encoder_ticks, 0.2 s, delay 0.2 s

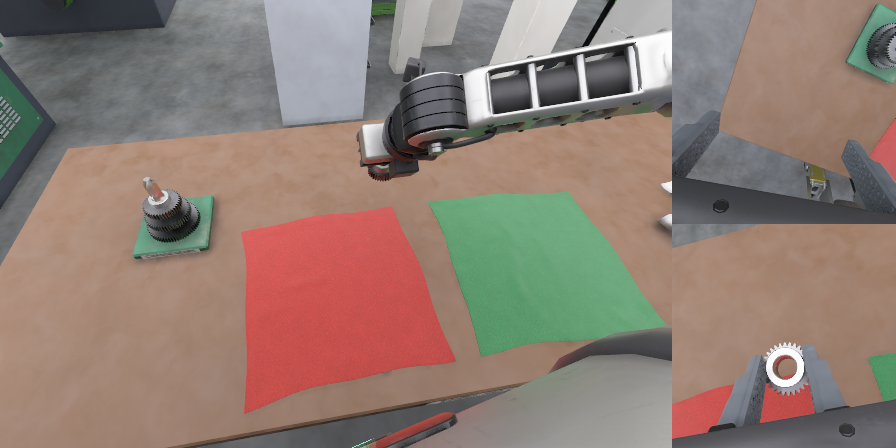R joints 92 57 -107 124 -136 72 -92, 473 -233 982, 59 -11 -80, -17 -99 1, 33. L joints -34 127 38 93 120 -87 24, 438 351 1152, 0 0 -100, 0 -100 0, 110. Torso joints 466. Base. Head -19 52. Camera 111 -25 1332, 58 -20 -79, -32 -95 0
3091,2700,831,3462,500,2871,1003,33,1665,3490,2476,3107,3411,1062,2322,110,466,0,0,2048,1833,2641

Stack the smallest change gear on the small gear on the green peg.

3096,2447,877,3348,558,2908,1019,0,1665,3489,2476,3108,3411,1063,2322,110,466,0,0,2048,1834,2640
